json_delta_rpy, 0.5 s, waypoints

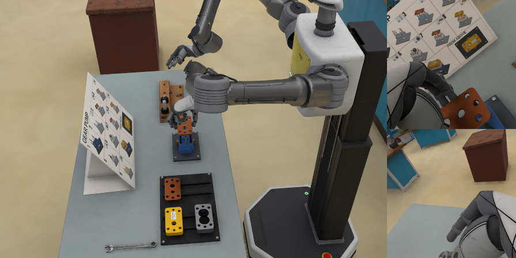R 599 -379 158, 76 29 -59, 20 -96 -21, 8, tips 16 34 135, 16 68 135, 7 47 80, -11 44 71. L 550 0 126, -2 0 -100, -100 -1 2, 53, tips 13 -16 134, 26 -85 135, 7 -85 135, -11 -46 60. Base. Camera 555 1336 1279, -2 -75 -66, -100 6 -3

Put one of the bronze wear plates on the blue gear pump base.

{"right": {"position": {"x": 0.1, "y": 0.2, "z": 0.1}, "rotation": {"roll": -0.1, "pitch": 0.0, "yaw": 0.0}, "thumb": {"thumb_x": -0.1, "thumb_y": -0.1, "thumb_z": -0.5}, "index": {"index_x": -0.2, "index_y": 0.4, "index_z": 0.8}, "middle": {"middle_x": -0.4, "middle_y": 0.2, "middle_z": -0.3}, "ring": {"ring_x": 0.0, "ring_y": 0.0, "ring_z": -0.2}}, "left": {"position": {"x": -0.7, "y": 0.4, "z": -16.6}, "grip": 0.37, "thumb": {"thumb_x": 0.0, "thumb_y": -15.1, "thumb_z": -2.0}, "index": {"index_x": 0.0, "index_y": 7.0, "index_z": -1.0}, "middle": {"middle_x": 0.0, "middle_y": 8.2, "middle_z": -2.1}, "ring": {"ring_x": 0.0, "ring_y": 0.7, "ring_z": 0.4}}}
